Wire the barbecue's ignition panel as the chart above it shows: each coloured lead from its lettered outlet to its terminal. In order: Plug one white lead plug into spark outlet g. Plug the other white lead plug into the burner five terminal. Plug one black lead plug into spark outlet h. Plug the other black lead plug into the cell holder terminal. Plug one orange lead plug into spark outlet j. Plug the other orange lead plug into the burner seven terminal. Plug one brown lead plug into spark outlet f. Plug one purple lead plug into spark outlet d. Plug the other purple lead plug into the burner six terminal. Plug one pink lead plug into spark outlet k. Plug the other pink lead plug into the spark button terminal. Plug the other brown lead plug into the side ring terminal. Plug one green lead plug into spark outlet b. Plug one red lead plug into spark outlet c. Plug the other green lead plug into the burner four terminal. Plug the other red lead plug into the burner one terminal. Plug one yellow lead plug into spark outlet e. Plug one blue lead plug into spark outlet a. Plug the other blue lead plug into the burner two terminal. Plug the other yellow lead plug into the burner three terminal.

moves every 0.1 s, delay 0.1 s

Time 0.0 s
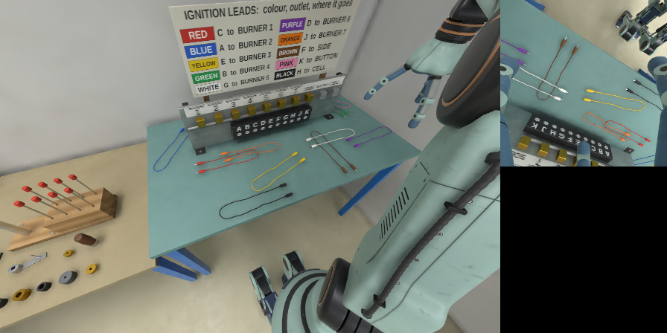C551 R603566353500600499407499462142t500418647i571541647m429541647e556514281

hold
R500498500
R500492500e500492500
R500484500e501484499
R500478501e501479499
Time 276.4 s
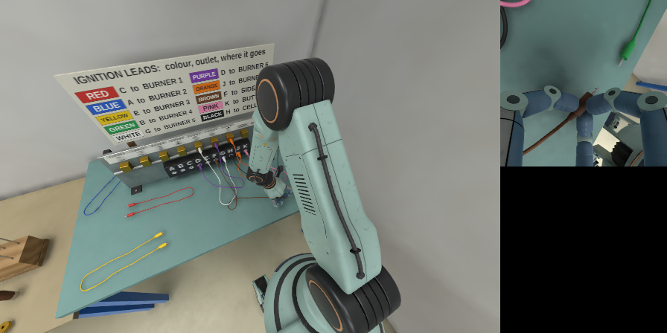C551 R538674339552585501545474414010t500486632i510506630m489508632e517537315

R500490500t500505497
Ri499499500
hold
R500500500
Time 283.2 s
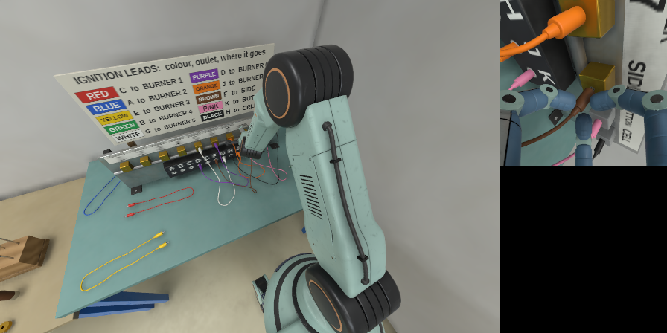C551 R496642404490551586547427549018t500482632i514508632m485509632e519533312

R502501494514493506500i500501501
R501501496509496504500
hold
hold
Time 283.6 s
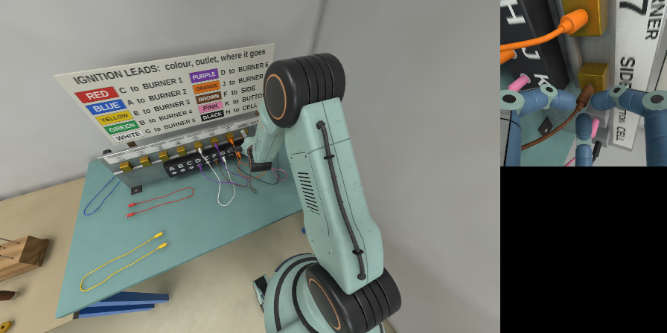C551 R496642402482538591548423542019t500482632i515509633m485509632e520537316

hold
R500500500t500505500i496497500m504498500
R500500499
Ri496497500m504498500
R499499501t500504500i496497500m504497500
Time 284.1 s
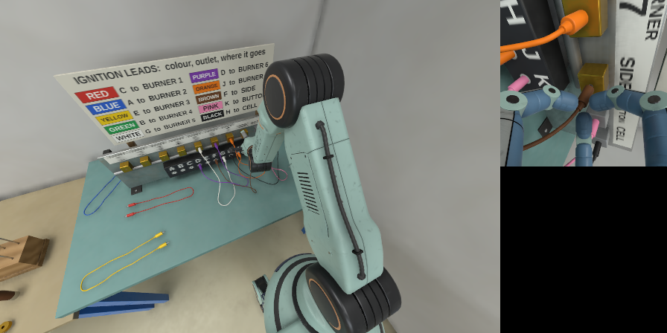C551 R496642402482538591548423542011t500486632i512507633m488507632e520537316

R499499502t500504500i496498500m504497500
R499500502t500504500i495498500m504497500
R499500503t500499500i495498500m499500500
R498500504t500501499i499499499m501499499
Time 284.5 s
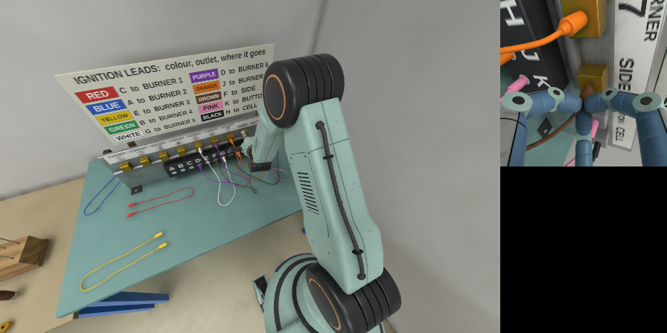C551 R496642402482538591548423542004t500489633i507504633m490506633e519537316

R498500505t500506496i494496494m508495494
R498500506i494496494m509495494
R497499508t500504498i497498497m506497497
R497499509
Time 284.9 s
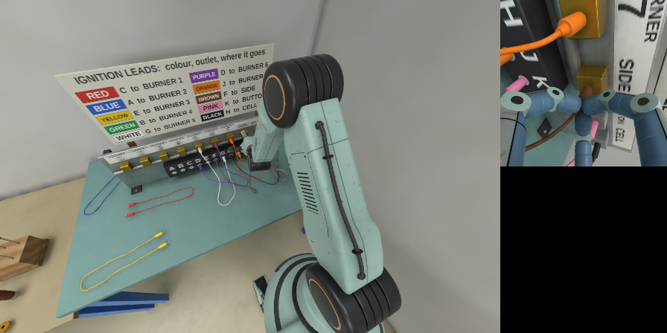C551 R495642403482538591548423542004t500488632i506503631m490505632e519537316

R496499509
R496500510
R497500508t500505498i496498497m507496496
hold
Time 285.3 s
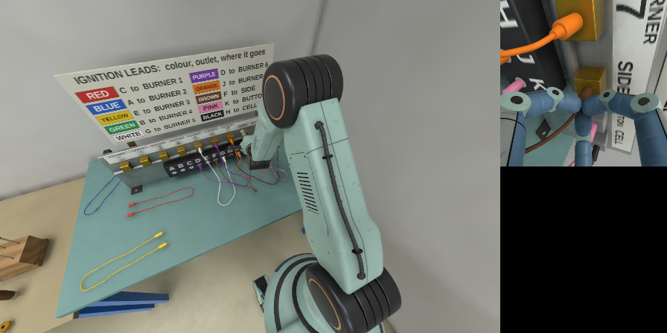C551 R495642404482539590548423542004t500488632i506503631m489505632e519537317

hold
R498500505t500503499i498499499m504498498
R499500502t500499500i500499500m501500500
R500500501t500498500i502501500m498501500
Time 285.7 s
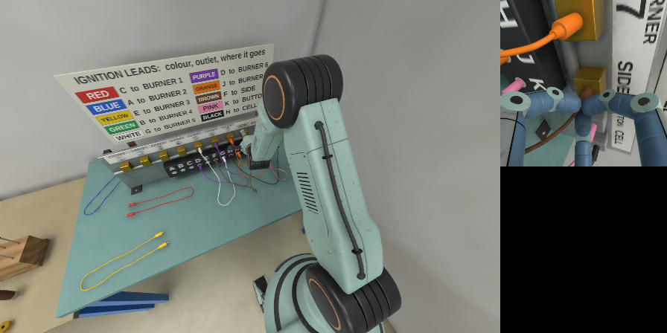C551 R495642404482538591548423542004t500488632i506503631m489505632e519537316

R500499500t500499500i501501500m499500500
R500498498t500497500i503502500m497502500
R501495494t500499500m499501500
R503491488t500493500i510506501m494504500
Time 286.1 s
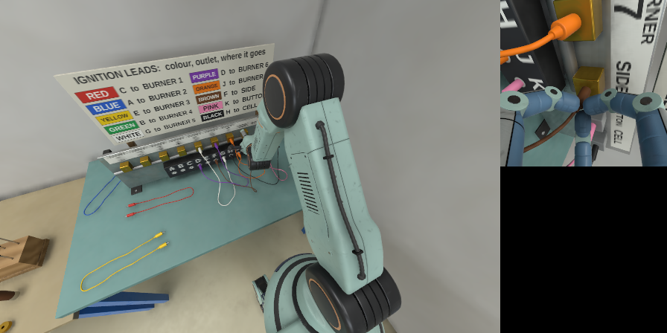C551 R495641403482538591548423542009t500485632i508505631m487507632e520536315

R506486480t500494501
R516480469498500498500
R527477460495500495500i504502501
R535479462491499488500t500499500
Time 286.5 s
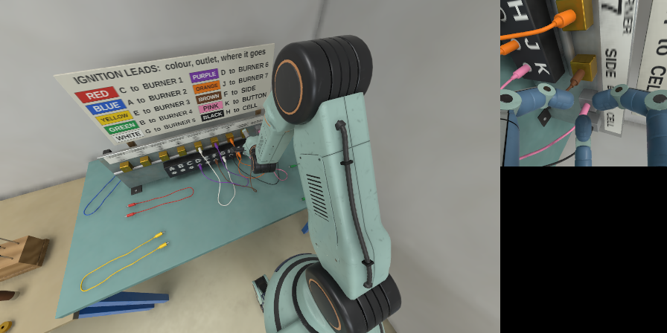C551 R502633390483542589546423545024t500480633i517510632m483510632e525525304

R539483469488497482500
R539488479486496480500
R538493487485495481500
R537497493483494482500
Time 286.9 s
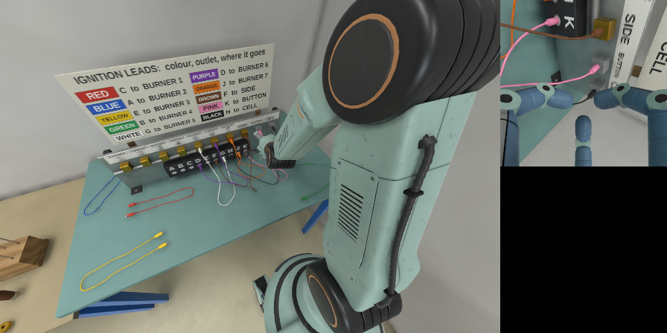C551 R518628380491561579521424561025t500479632i518510632m482510632e535514288

R535500497482493484500
R534502500482491487500
R534505502482489489500
R533507504482488491500
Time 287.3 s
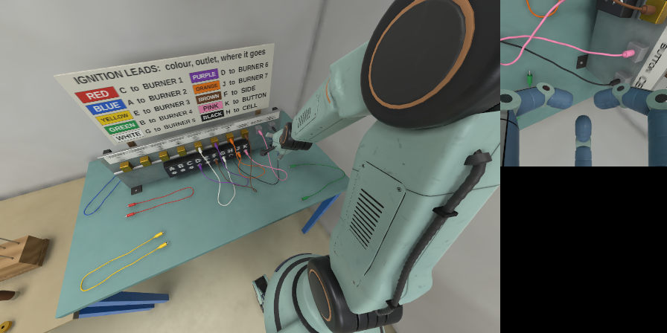C551 R533629378496580559498440580025t500479632i518510632m482510632e540512284

R530509506482487495500
R529512508483486499500
R529514509483484500500
R529517510483482503500
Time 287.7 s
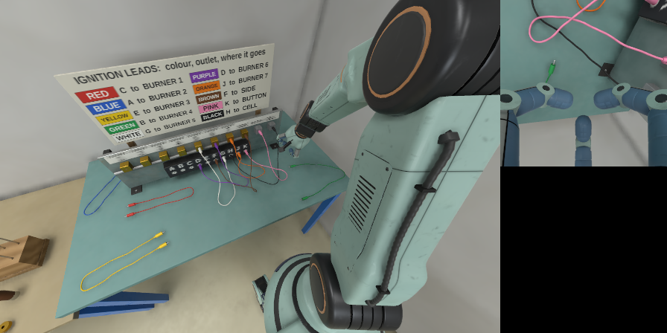C551 R545634381489593535477463590025t500479632i518510632m482510632e545517295

R529520512484482506500
R528524514486480508500
R528528515487479511500
R526532515490479513500
